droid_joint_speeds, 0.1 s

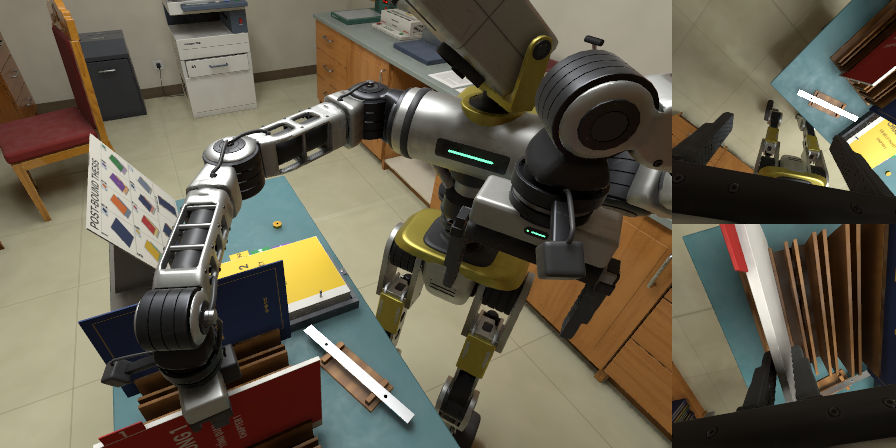R joints 88 20 -88 55 -91 91 68, 576 -151 206, -3 2 -100, -54 -84 0, 18. L joints 129 35 -98 100 -56 99 -115, 383 128 433, 0 0 -100, 0 -100 0, 110. Torso joints 475. Base. Camera 707 123 755, -65 -41 -64, -54 84 1

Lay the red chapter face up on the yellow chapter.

[-0.01, 0.01, 0.00, 0.02, 0.00, -0.01, 0.01, 1.00, 0.00, 0.00, 0.00, 0.00, 0.00, 0.00, 0.00, 0.00, 0.000, 0.000, 0.000, 0.00]
